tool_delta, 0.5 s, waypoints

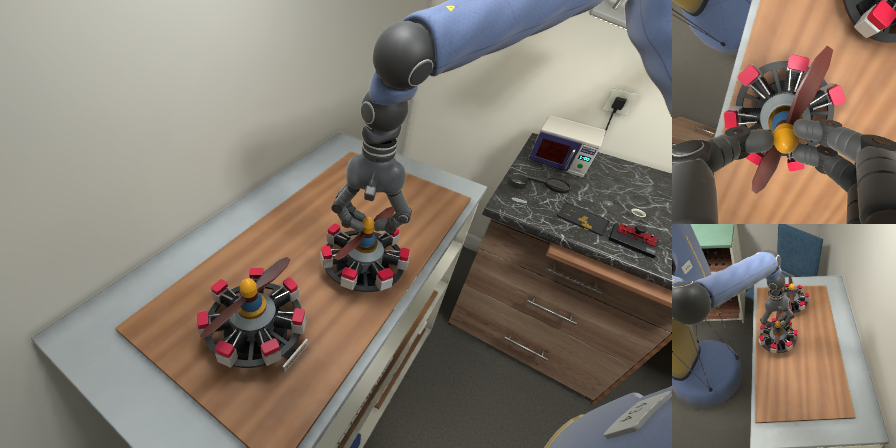R 90 528 588, 0 100 0, -96 0 28, 19, tips 0 -22 158, 15 19 160, -15 21 161. Base. Camera 672, 3 66 75, 100 -4 0

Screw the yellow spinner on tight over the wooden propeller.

R499498501500500539483t500516492i500485492m500479488 B500500500
